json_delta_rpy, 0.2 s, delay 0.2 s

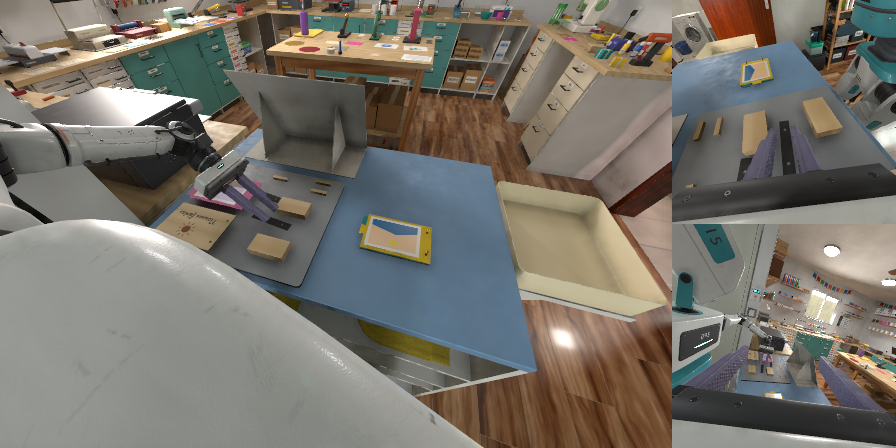R 425 -227 450, 2 100 -7, 99 0 16, 128. L 372 413 44, 13 -78 -61, -99 -16 0, 29. Base. Head 34 50. Camera 134 43 471, 54 36 -76, 55 -83 0

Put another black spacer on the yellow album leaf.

{"left": {"position": {"x": 0.0, "y": -2.6, "z": -7.9}}}
